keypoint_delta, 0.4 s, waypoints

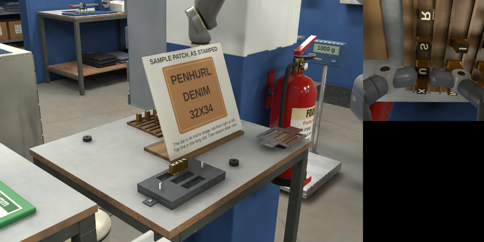R 59 407 1199, 0 100 0, -70 0 71, 15, tips 0 -20 158, 30 122 159, 0 18 160, -30 123 158. Base. Camera 446, 0 35 94, 100 -1 0

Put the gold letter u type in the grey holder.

R500503500496499504504499496t500504500i500503497m500496500r500501499 B500500500
